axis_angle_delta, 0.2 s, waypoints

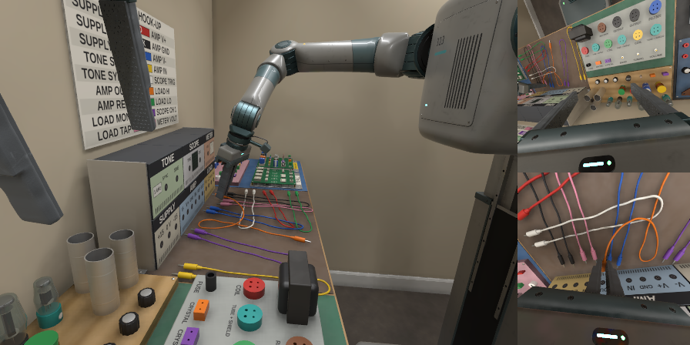R 633 -207 54, 29 -10 -95, 32 95 0, 10. L 616 384 313, 2 -33 -94, 9 94 -33, 128. Base. Camera 463 610 367, 6 -96 -28, -100 -8 3

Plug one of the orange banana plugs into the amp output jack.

right position: 1.5 -1.2 0.1; rotation: 0.01 -0.03 1.00 12.5; gripper: 0.0
left position: 0.0 0.0 0.1
base: 0.0 0.0 0.0
